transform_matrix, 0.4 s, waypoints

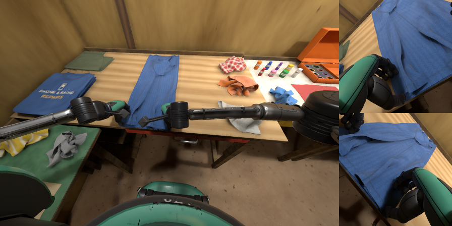R 415 52 838, 2 1 -100, 94 33 2, 45, tips 15 17 124, 21 77 125, 4 78 125, -12 78 122, -28 80 109. L 414 255 838, 2 1 -100, -100 1 -2, 46, tips 15 -16 124, 21 -77 125, 4 -77 125, -13 -78 122, -28 -79 109. Base. Head 6 46. Camera 134 8 1282, 59 7 -80, 10 -99 -1
right matrix: -0.332 0.943 0.024 0.415 0.943 0.332 0.007 0.052 -0.001 0.025 -1.000 0.838; gripper: 0.045; thumb: 0.015 0.017 0.124; index: 0.021 0.077 0.125; middle: 0.004 0.078 0.125; ring: -0.012 0.078 0.122; little: -0.028 0.080 0.109
left matrix: -0.014 -1.000 0.016 0.414 -1.000 0.014 0.006 0.255 -0.006 -0.016 -1.000 0.838; gripper: 0.046; thumb: 0.015 -0.016 0.124; index: 0.021 -0.077 0.125; middle: 0.004 -0.077 0.125; ring: -0.013 -0.078 0.122; little: -0.028 -0.079 0.109
base: 0.000 0.000 0.000
head: 0.101 0.799

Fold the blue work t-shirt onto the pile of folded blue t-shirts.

right matrix: -0.332 0.942 0.041 0.415 0.943 0.332 0.009 0.052 -0.005 0.042 -0.999 0.834; gripper: 0.028; thumb: 0.016 0.035 0.121; index: 0.021 0.069 0.124; middle: 0.004 0.073 0.124; ring: -0.012 0.073 0.122; little: -0.028 0.075 0.109
left matrix: -0.014 -0.999 0.033 0.414 -1.000 0.014 -0.001 0.256 0.001 -0.033 -0.999 0.833; gripper: 0.025; thumb: 0.016 -0.037 0.120; index: 0.021 -0.067 0.124; middle: 0.004 -0.072 0.124; ring: -0.013 -0.072 0.122; little: -0.028 -0.074 0.109
